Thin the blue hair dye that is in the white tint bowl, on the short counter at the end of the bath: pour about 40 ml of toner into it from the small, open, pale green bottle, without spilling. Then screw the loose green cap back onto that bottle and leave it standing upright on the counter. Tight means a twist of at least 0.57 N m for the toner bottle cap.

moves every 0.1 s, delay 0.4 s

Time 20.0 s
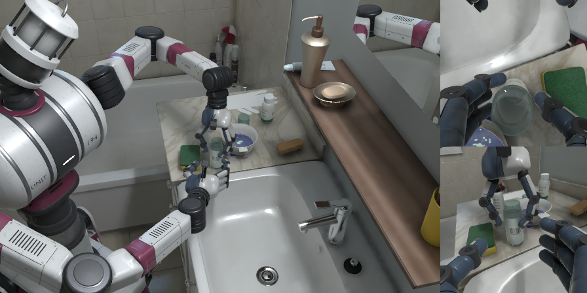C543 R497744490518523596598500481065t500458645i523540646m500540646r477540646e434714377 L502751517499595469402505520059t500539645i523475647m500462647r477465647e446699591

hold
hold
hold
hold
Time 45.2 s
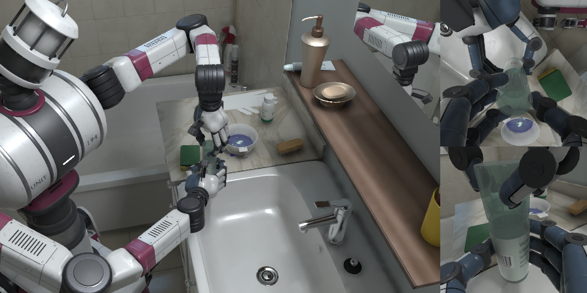C543 R497744490520523595598500480032t500472645i523521646m500522645r477522645e434714376 L498723491500600500420500559034t500527644i523485646m500475646r477494645e485677569

R500500500500500500500 L500500500500498500500
hold
hold
hold
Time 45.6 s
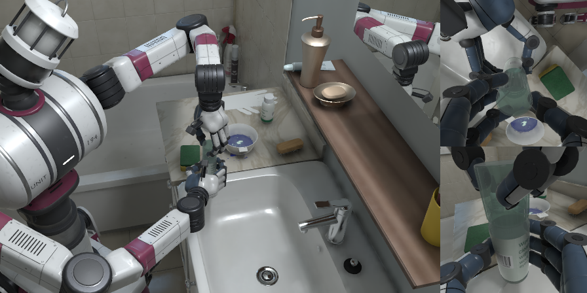C543 R497744490520523595598500479033t500472645i523521646m500522645r477522645e434714376 L498723491500600500424500565034t500527644i523485646m500475646r477494645e485677569

hold
L500499500500508500500
L500499500500513500500
Rt500536483i500485495m500484496r500485496 L500500500500514500500
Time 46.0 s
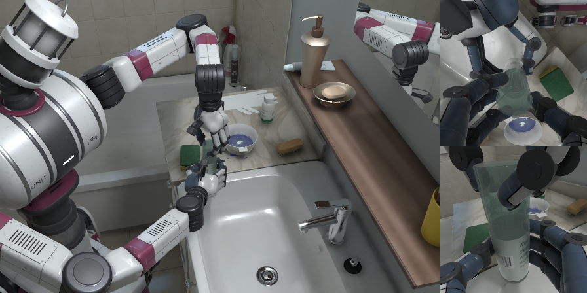C543 R497744490521523595598500478032t500472645i523521646m500522645r477522645e434713376 L498723491500600500422500562034t500527644i523485646m500475646r477494645e485677569

L500500500501513500500i500520491r500509496
L500500501501511500500
L500499501500508500500
L499499501500505500500i500521491r500507497
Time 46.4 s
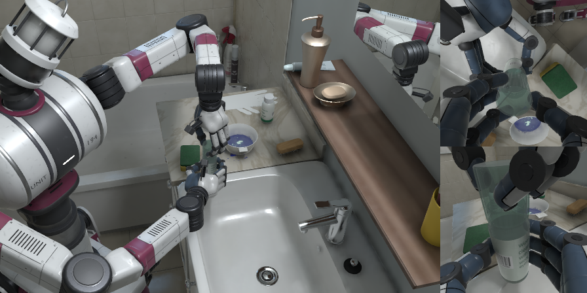C543 R497744490521523595598500478033t500472645i523521646m500522645r477522645e434713376 L498723491500600500429500570034t500527644i523485646m500475646r477495645e485677569

L499500500
L500500500
hold
Rt500528488i500489496m500488497r500489497
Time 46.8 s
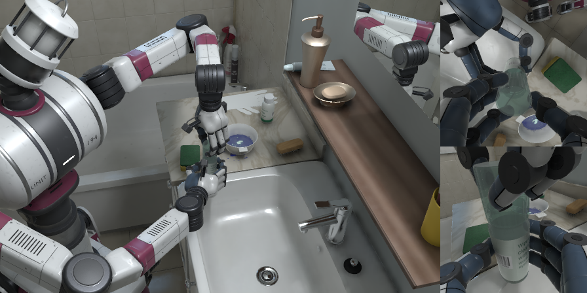C543 R497744490522523595597500477033t500472645i523520646m500522645r477522645e434713376 L498723491500600500437500577034t500527644i523485646m500475646r477495645e485677569

Rt500510497i500496499m500496499r500496499 L500499500500503500500
Rt500499500i500501500m500501500r500501500
Rt500498500i500502500m500502500r500502500
Rt500497500i500504500m500503500r500503500 L500500501
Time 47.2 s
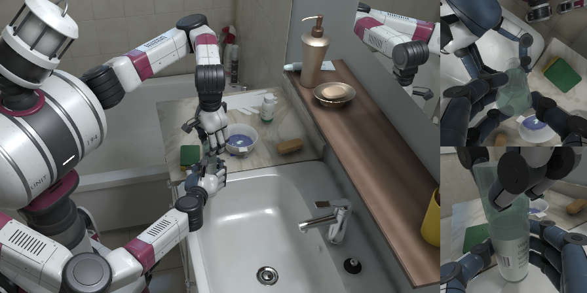C543 R497744490522523595597500477033t500472645i523520646m500522645r477522645e434713376 L498723491500600500437500578034t500527644i523485646m500475646r477495645e485677569

Rt500497500i500504500m500504500r500504500
Rt500488500i500516501m500513501r500513501
Rt500485500i500518501m500516501r500516501
Rt500489500
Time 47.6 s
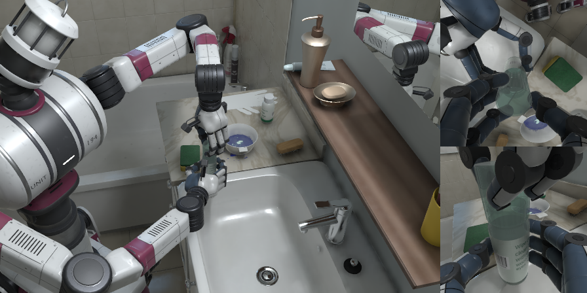C543 R497744490521523595598500479037t500469645i523522646m500524645r477524645e434713376 L498723491500600500439500579034t500527644i523486646m500474646r477494645e485677569

hold
Ri500504500
hold
Rm500501500
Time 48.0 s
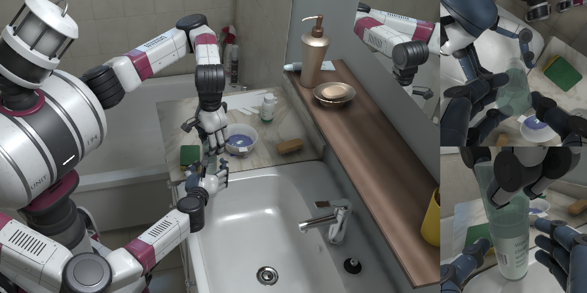C543 R497744490520523595598500479060t500459645i523537647m500537647r477537646e434714376 L498723491500600500439500579034t500527644i523486646m500474646r477494645e485677569

hold
hold
hold
hold
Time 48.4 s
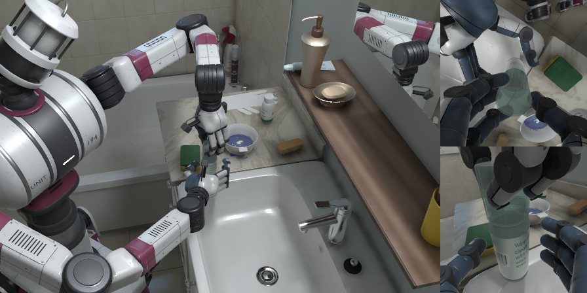C543 R497744490520523595598500479068t500456645i523542647m500541647r477541646e434714377 L498723491500600500439500579034t500527644i523486646m500474646r477494645e485677569

hold
hold
hold
L500500501
